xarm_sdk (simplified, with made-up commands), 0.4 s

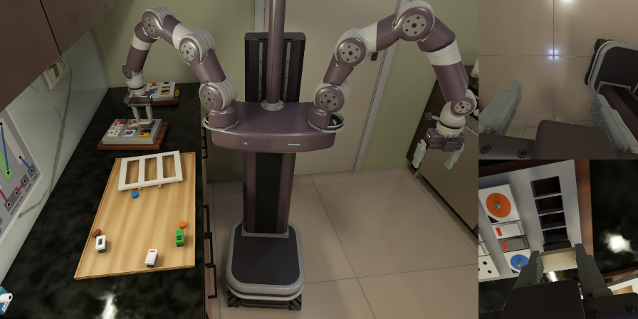R -132 -553 107, 1 1 -100, -6 100 1, 44. L 178 525 138, 0 0 -100, 0 -100 0, 94. Base. Camera 1007 -50 770, -79 -6 -61, -6 100 -2
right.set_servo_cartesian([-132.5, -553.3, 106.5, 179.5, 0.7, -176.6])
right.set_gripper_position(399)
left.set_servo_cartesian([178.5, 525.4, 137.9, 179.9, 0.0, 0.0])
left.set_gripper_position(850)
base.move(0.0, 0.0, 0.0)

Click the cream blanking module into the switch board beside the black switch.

right.set_servo_cartesian([-147.3, -557.2, 95.9, 179.6, 0.3, -177.6])
right.set_gripper_position(309)
left.set_servo_cartesian([178.7, 525.4, 137.9, 179.9, 0.0, 0.0])
base.move(-0.2, 0.0, 0.0)
